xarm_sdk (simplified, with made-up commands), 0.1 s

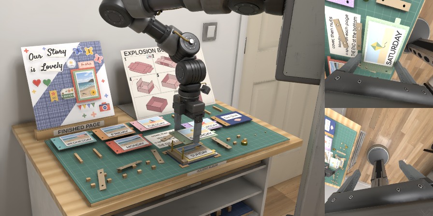R 304 -86 1318, 0 0 -100, 0 -100 0, 110. L 226 422 935, 0 0 -100, -65 -76 0, 93. Base. Camera -842 189 1448, 89 27 -37, 30 -95 3
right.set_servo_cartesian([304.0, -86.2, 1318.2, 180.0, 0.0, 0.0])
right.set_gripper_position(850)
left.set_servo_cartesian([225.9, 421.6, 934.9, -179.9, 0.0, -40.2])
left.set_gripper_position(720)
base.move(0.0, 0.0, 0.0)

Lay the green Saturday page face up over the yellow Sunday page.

right.set_servo_cartesian([304.7, -86.3, 1318.1, 179.9, 0.0, 0.0])
left.set_servo_cartesian([215.2, 421.7, 926.8, -180.0, 0.0, -40.2])
left.set_gripper_position(677)
base.move(-0.2, 0.0, 0.0)
